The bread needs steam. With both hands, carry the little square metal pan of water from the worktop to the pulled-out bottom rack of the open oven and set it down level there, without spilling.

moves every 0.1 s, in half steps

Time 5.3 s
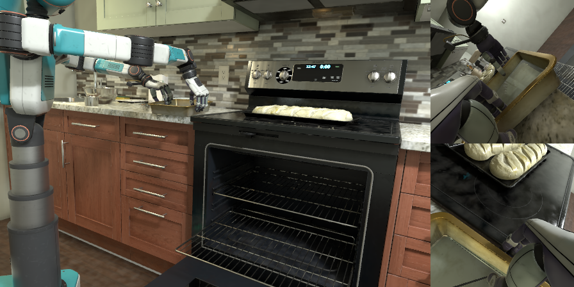C510 R482520596483591537586532461026t516525622i521566623m504565623r488562620l472565608e436471511 L439520627540592498422535552024t515474622i521434623m504438623r488439620l473435608e323472651

R498500500t499505500i500493499m500496500r500494500l500496500 Lt500495500i500507499m500505500r500506500l500504500
Rt500505500i500495499m500496500r500494500l500496500 Lt500495500i500505499m500505500r500506500l500504500
Rt500505500i500499500m500496500r500494500l500496500 Lt500495500m500505500r500502500l500504500
Rt500505500i500503500m500495500r500495500l500496500 Lt500494500m500505500r500500499l500504500
Rt500505500m500495500l500496500 Lt500494500m500505500l500504500
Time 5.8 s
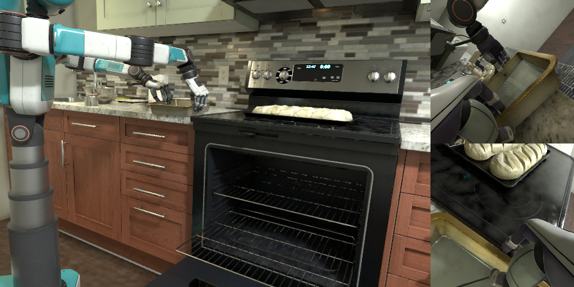C510 R482520596483591537586532461013t515532622i521562623m504558623r488554620l472559608e436471511 L439520627540592499422535552009t515467622i521441622m504445623r488445620l473441608e323472651

Rt500505500m500495500r500499499l500496499 Lt500494500m500500499l500505499
Rt500505500i500502500m500495500r500500499l500496499 Lt500494499m500499499
Rt500505500i500503500 Lt500494499
Rt500505500m499500500l500504501 Lt500499500l500496501
Rt500502499m500499499r500502500l501506501 Lt501493497i500499500m500501499
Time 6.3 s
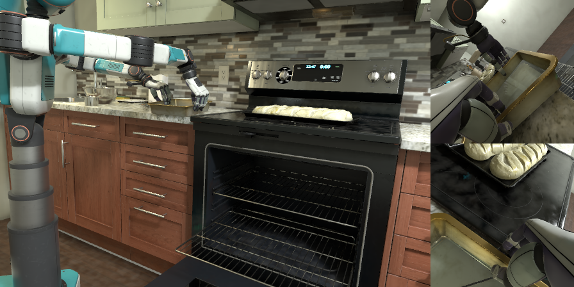C510 R482520596483591537587532461007t515538622i521566622m504554623r488553619l472555607e436471511 L439520627540592499422535552004t515462622i521441622m504445622r488444619l472444607e323472651

Rt502515493i500493499m500494497r500501500l501503500 Lt503478489i499507498m500506497r500502499
Rt504528484i499484496m501489495r500498499l501499500 Lt505466479i499515494m501510495r501504499l501502500
Rt506535477i499479494m501486493r501495498 Lt506465478i499517494m501512495r501505498
Rt506533479i499485495m502484492r501494498 Lt506468479m501513494r501506498
Rt506533479i500489496m503483491l500498500
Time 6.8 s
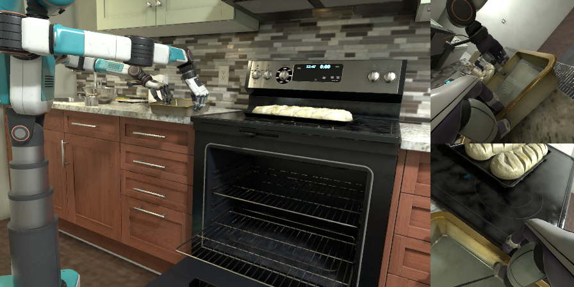C510 R481521596482591537587532462000t515542621i520556621m502554623r488553619l473558608e436471511 L439520628540592499422535552000t515457620i520445621m505445623r488444619l473443607e323472651

Rl500497500 Lm500513493l500502500
hold
hold
R500494498 L500494498
R500488498498502500500 L498488498498498500500
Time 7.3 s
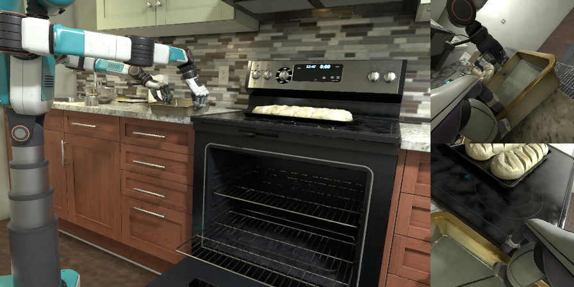C510 R482520596482591537587532462000t515542621i521556621m502553623r488553619l472557607e436471511 L439520627540592499422535552000t516457620i520445621m506445622r488445619l473443607e323472651

R500478498496502501500 L498476498496498501500
R498468498494502501500 L498468498496498503500
R497460496495502503500 L497462496495500503500
R497456496495502503500 L497456496493500504500
R497460496493502504500t505534478i499491496l501497499 L497458496493498504500
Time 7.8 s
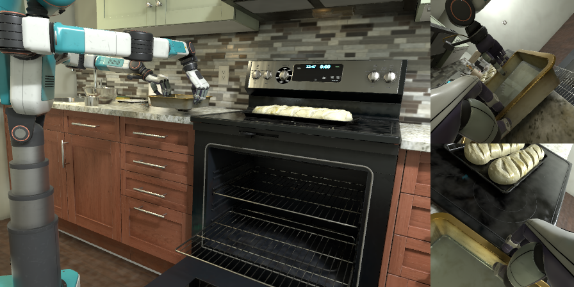C510 R481512595480592533586533460000t515542621i521556621m502553623r488553619l472557607e434466514 L439512627537593495421535551000t516457620i520445621m506445622r488445619l473443607e323470651

R497464496 L498464498494498501500
R498474498496502501500 L498474498
R500484498m503483491l500502500 L498484498498498500500t505468480m499514493r500506497l501502500
R500492498i500491497l500503501
hold
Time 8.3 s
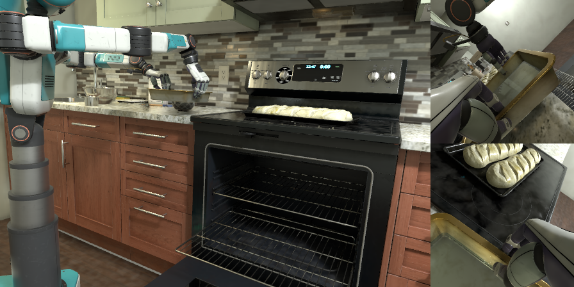C510 R481507595478593530585533459000t515542621i521556620m503553623r488553619l473557607e433463516 L439507626536593492420535549000t516457621i520445621m509446623r487445619l473443607e323469651

L498496498m496515492
R500496498t505533479l500498500
R500496498
R501496496 L502494498
R506494491 L507492495500500498500t505469480m497516491l501502500
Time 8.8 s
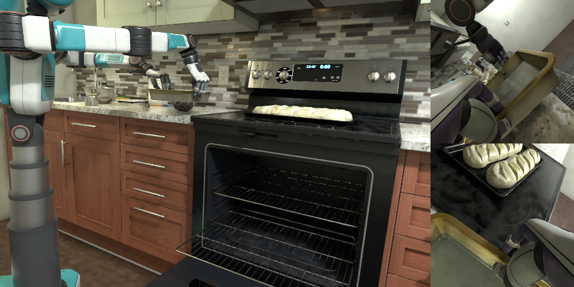C510 R481506594479593530585533459000t515542621i521556620m503553623r488553619l473557608e433463516 L439507626536593492420535549000t516457621i520445621m508446623r487445619l473444607e323470651

R511490484500504500500 L512490489500502498500
R514486479500506500500 L517486484
R520484469500508498500 L524482479500502500500m500513492
R525482462500508498500e513486473 L531480473500504498500
R529480453500508500500e516484466 L538480466500506498500
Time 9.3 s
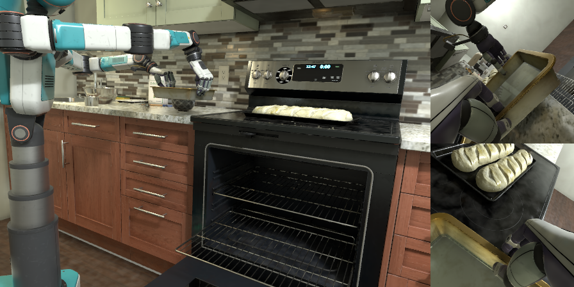C510 R486503588480593531583532455000t515542621i521556620m503553623r488553619l473557608e435461511 L445504621536593490423536552000t515457620i520445621m505446622r487445619l473444607e331479651

R532478447500508500500e516488460 L541478459502506498500
R534478438500510498500e519484451 L545476450502506498500
R536476427500512498500e519474441 L548474443500508498500
R537478419500512500500i499491497m502482490l500498500 L548476435500508498500
R536480415500512500500 L547478429502508498500
